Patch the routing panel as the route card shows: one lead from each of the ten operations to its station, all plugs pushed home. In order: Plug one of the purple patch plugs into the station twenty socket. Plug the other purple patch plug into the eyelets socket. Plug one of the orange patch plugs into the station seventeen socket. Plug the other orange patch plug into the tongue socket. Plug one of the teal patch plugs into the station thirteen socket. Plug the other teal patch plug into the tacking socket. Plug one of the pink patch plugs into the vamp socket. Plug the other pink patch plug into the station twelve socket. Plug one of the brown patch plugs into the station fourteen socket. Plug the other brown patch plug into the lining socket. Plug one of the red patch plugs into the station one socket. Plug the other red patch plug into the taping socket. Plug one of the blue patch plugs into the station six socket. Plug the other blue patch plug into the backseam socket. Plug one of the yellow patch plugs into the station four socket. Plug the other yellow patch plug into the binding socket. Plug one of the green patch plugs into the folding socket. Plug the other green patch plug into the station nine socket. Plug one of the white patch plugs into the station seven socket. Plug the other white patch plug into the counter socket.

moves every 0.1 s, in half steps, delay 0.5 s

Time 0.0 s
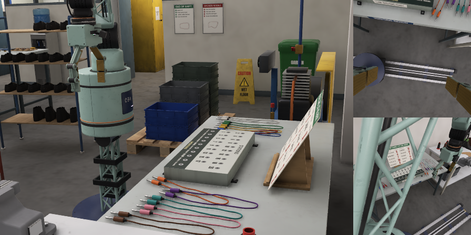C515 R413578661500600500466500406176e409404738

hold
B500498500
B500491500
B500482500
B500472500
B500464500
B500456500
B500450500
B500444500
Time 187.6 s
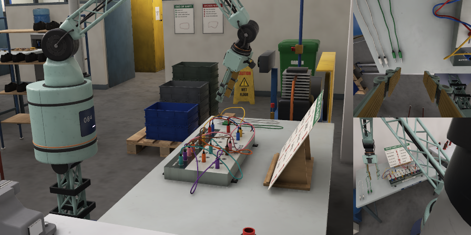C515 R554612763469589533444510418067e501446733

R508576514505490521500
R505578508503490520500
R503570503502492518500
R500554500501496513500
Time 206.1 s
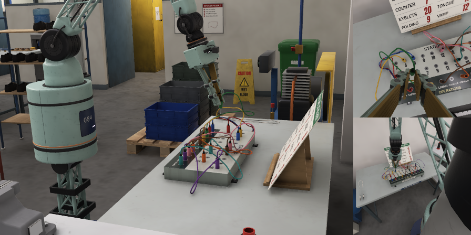C515 R539603693534593490435516425014e468414710

R496558499489490500500
R499540502495494502500
R499520502
R500506500500500500500
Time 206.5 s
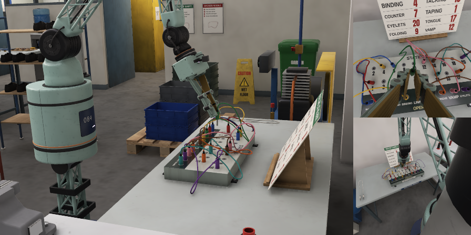C515 R533614672543587478447505415014e478426696

hold
hold
R500512500
R499526502
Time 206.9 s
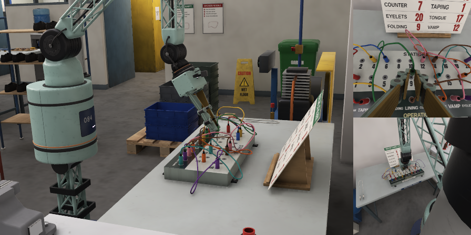C515 R533625672545586476453500412014e486434695

R502530501
R499524502
R500520500
R500522500
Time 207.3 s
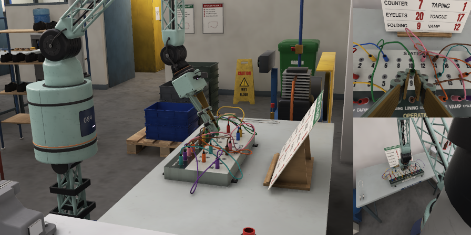C515 R533626672545586476453500412014e487435694

R500524500
R499526502
R499524502
R500528500
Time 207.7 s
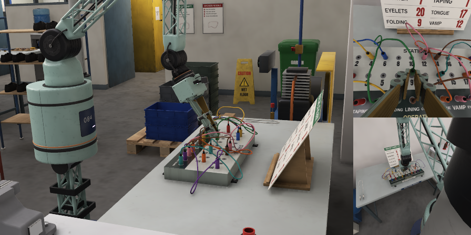C515 R533631672545586476453500412014e492441693

R500524500
R500514500
R499506502
R500500500
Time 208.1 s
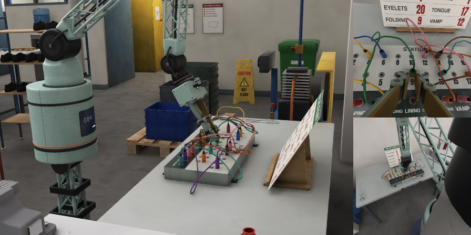C515 R533635672546585475453500412014e495445692

R500498500
hold
R499498502
hold
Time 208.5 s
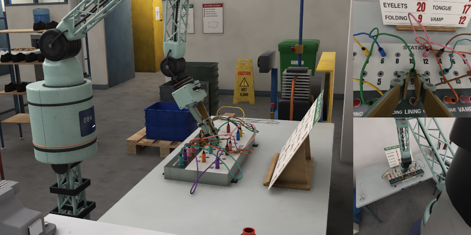C515 R533637672546585475453500412014e496447692

R499498502500500500510
R499498502500500500507
hold
hold
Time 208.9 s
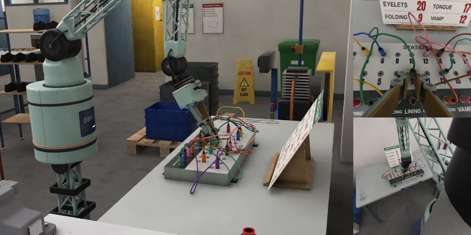C515 R533637672545586476453500412014e495446692

R500496500
R492476503502502501500
R484450509504504501500
R484422509507510503500
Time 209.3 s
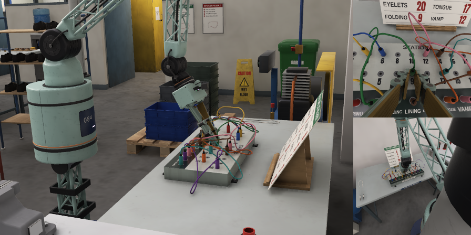C515 R533637672545586476453499412016e495446692

R491408507511516504500
R499402519515516506500
R507410537517512506500
R518440565517508511500
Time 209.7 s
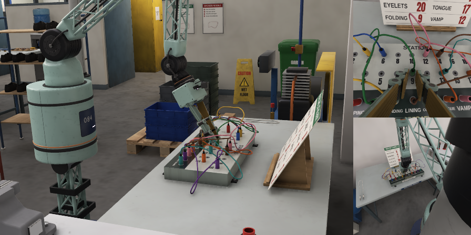C515 R532633673544586476452500412021e491440694

R525470591520504514540
R528492605521502517540
R526500604523500518540
R529502608524498520532
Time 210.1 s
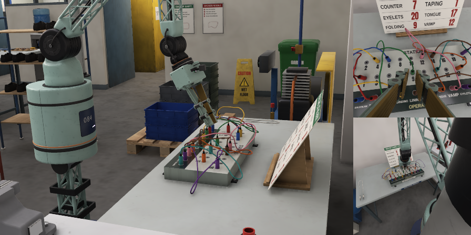C515 R530616675541589478444505417021e477425699

R535498610524498520500
R541492612524498522500
R532500611524496522500
R532506607526496521500
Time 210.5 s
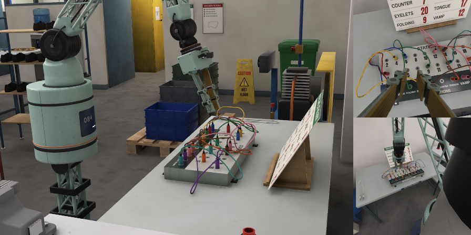C515 R534608692532594489439511421034e471416710

R529506608526494521500
R530506606526494523500
R531510608524492522500
R529510608524492522500
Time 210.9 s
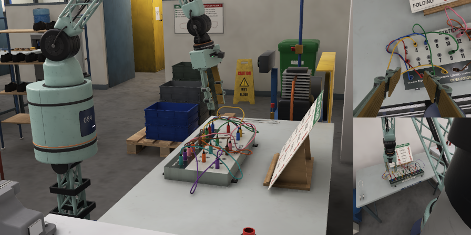C515 R541608718515599505437513423066e477420720

R527508607522492521500
R528510605521490523500
R527510607521488523500
R528512605519486522500
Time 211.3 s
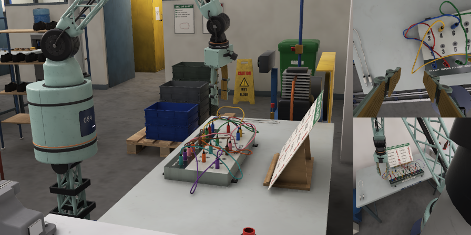C515 R546609738500598518437514423066e484426726

R526512604516486521500
R527514607514484520500
R526516604514484520500
R525528597511484521500
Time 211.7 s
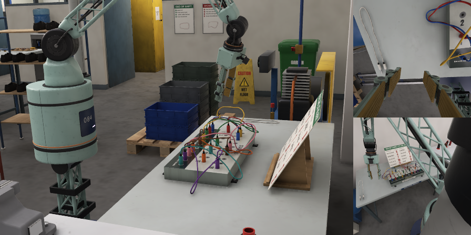C515 R552611761481594529440512421066e495439734

R522544588509484521500
R516564564507486520500
R509574538505490519500
R507580522505492519500
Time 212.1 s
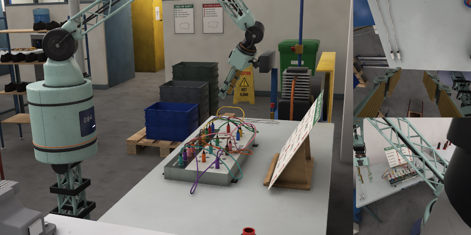C515 R559613786460585533449509414066e510462749

R504582512504494519500
R502578505502494518500
R500560500502496511500
R500542500502500505500
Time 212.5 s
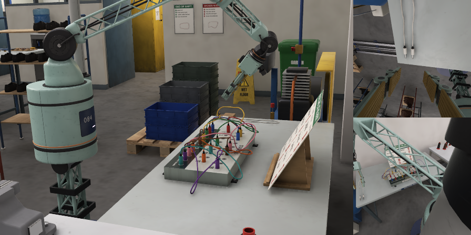C515 R563620801445578530458505409066e518482759

R500520500
hold
R500502500500500500500
hold
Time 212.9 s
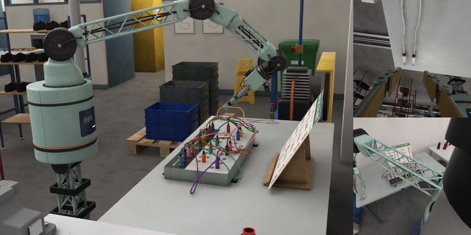C515 R564636804432569526464500407066e526511763

hold
R497510503505500510463
R493522506508500523500
R494528504510498525460
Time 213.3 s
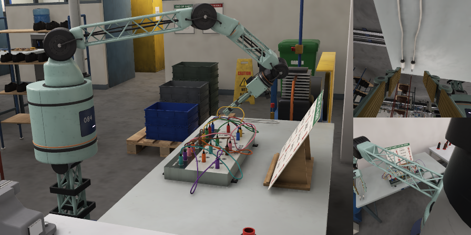C515 R564642804430567526465500406066e528519763

R493514502507500516464
hold
hold
R500502500
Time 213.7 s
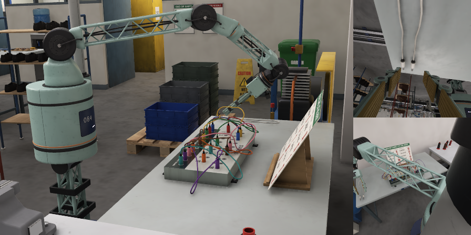C515 R564642805429565527465500406066e528523763

R496516500502500505500
R490530503504498512500
R492532503
R495520502502500505500
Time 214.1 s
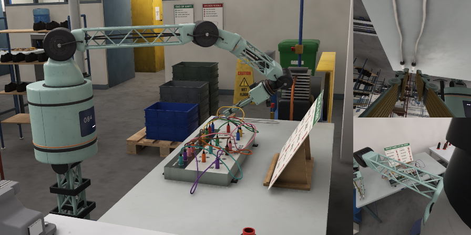C515 R563646805422556529465500406021e529539762

R497506501
hold
hold
R500500500500500500490
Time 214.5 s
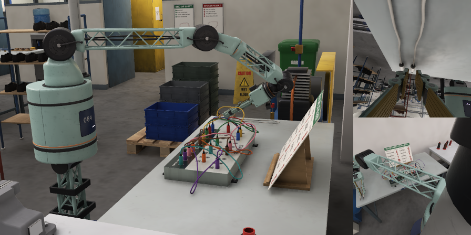C515 R562650806419551529466500406021e529550762

R500500500500500500490
R500500500500500500480
R500500500
hold
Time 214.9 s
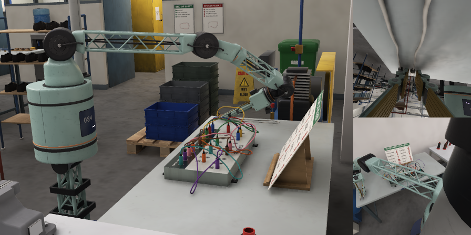C515 R562651806419550529466500406021e529552761

hold
R499474497500504496500
R497448497498508493500
R498432495498510489500
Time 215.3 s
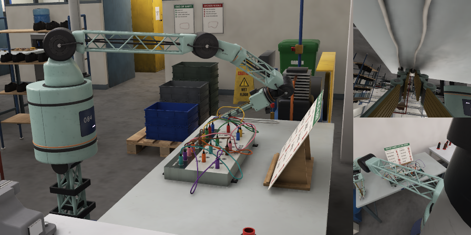C515 R562651806419550529466500406014e529552761

R500430496498510484500
R498428495496508483500
R494424493494506483500
R495426492495506481500
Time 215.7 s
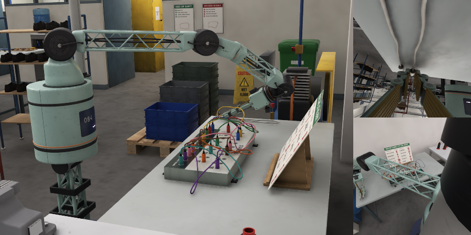C515 R561648806419550531464500407014e529548761

R496424488495506479500
R495428474495508479500
R492432459493510480500
R489440440493512478500
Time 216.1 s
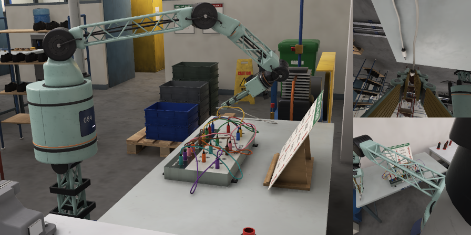C515 R560632804429560537456503410014e527510757

R486454420492514477500
R485470400489516474500
R483480393485514473500
R481482392481512471500
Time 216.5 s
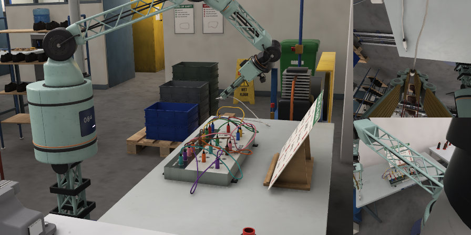C515 R559618801440570539452507413014e521488755

R480484391479510471500
R480484391477508470500
R480486391475506469500
R480486391474504468500
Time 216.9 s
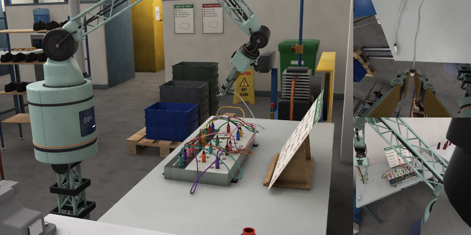C515 R556610782459581542443513419014e510460743

R480488391472502468500
R479490393471500470500
R479492393470498471500
R480492391470496471500
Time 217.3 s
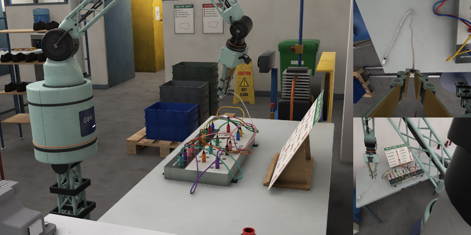C515 R551607759482592535439517423014e495439731

R481496392470496473500
R480498391470496473500
R481500392471494474500
R479504393471492476500
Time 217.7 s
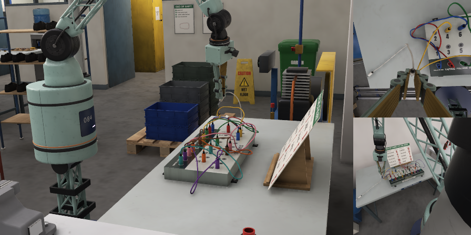C515 R545605732509598517443519420014e478421722

R477516388474492477500
R475532387476492478500
R484550408477490482500
R490574432477490487500
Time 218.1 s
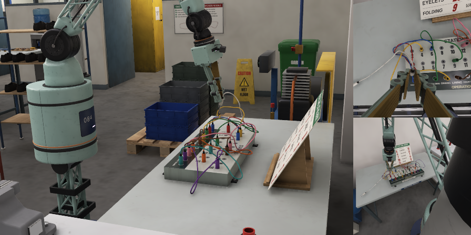C515 R542603711526597500448514416014e471415718

R497584463482488491500
R498576489487488495500
R500556500492492499500
R502540501
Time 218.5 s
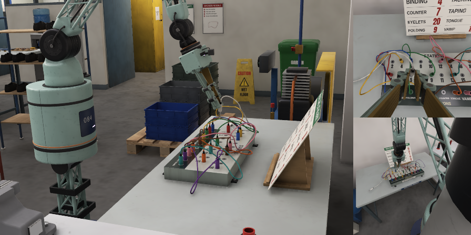C515 R538606689542590488456509410014e470416708

R499518502
hold
hold
hold
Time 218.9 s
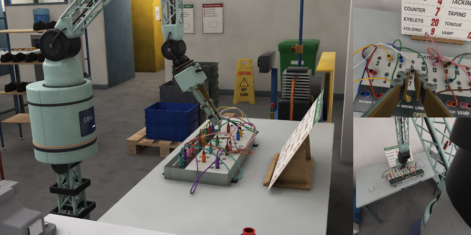C515 R536622682549586483465501406014e484431699

R502512501
R501524503
R501528503
R500524500
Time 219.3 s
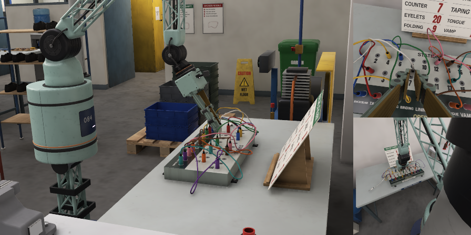C515 R536626682548586482466500406014e488436699

R500520500
R500522500
R498524499
R500526500
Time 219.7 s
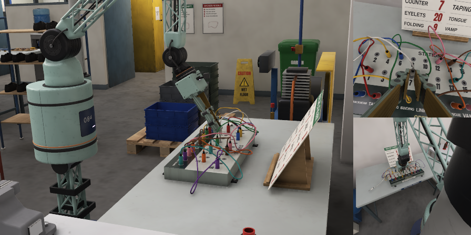C515 R537629682548586482466500406014e490438699

R500524500
R500528500
R500522500
R500514500
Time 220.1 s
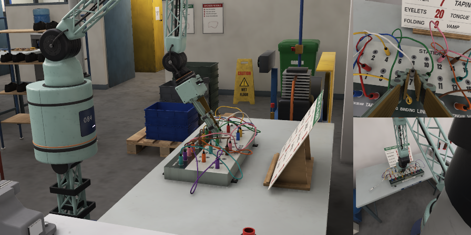C515 R537633682548586482465500406014e494442698

R500506500
R500500500
R500498500
hold
